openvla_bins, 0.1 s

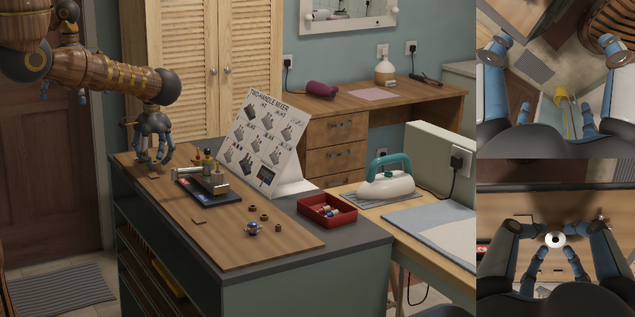R -299 2 2393, 1 94 35, 34 -33 88, 54, tips 0 -37 179, 36 0 179, 0 37 179, -37 0 179. L -573 -231 2361, 0 94 35, 43 31 -85, 195, tips 0 110 179, 110 0 179, 0 -110 179, -110 0 179. Base. Camera 884, -1 -94 -35

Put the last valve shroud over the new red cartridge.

128 132 129 128 128 128 59 128 129 128 127 128 128 128 127 128 129 128 128 128 128 128 128 128 128 255 128 128 128 128 128 128 128 128 128 128 128 128 128 128 128
